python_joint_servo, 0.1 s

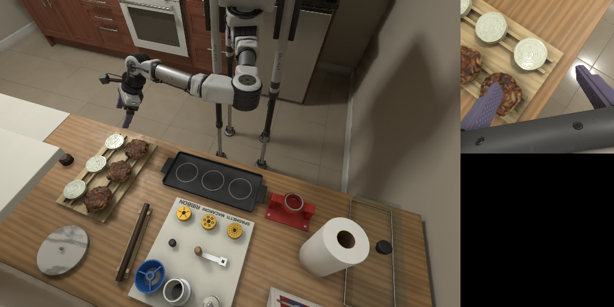R joints -17 93 86 118 110 70 -55, 626 -386 144, 31 -45 -84, -78 -63 5, 98. Torso joints 632. Base. Camera 1132 154 786, -55 -13 -83, -23 97 0
arm.servo_j([-0.303, 1.629, 1.499, 2.068, 1.915, 1.216, -0.958])
arm.gripper.move(0.098)
torso.move(0.632)
base.move(0.000, 0.000, 0.000)

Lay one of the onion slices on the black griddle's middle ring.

arm.servo_j([-0.236, 1.587, 1.592, 2.019, 2.143, 1.188, -1.106])
